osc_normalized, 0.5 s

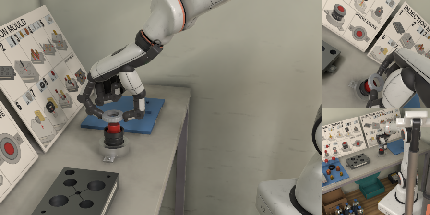R 497 -249 82, -1 0 -100, 92 -40 0, 27, tips 23 33 155, 24 99 157, 9 64 89, -14 60 80, -31 60 72. Camera 578 710 542, -18 -89 -41, -98 19 2

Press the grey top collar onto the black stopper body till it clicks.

[-0.001, -0.001, -0.112, -0.018, -0.042, 0.001, 0.83, 0.000, 0.000, 0.000, 0.000, 0.000, 0.000, 0.000, 0.000, 0.000, 0.000, 0.000, 0.000, 0.000, 0.000, 0.000]
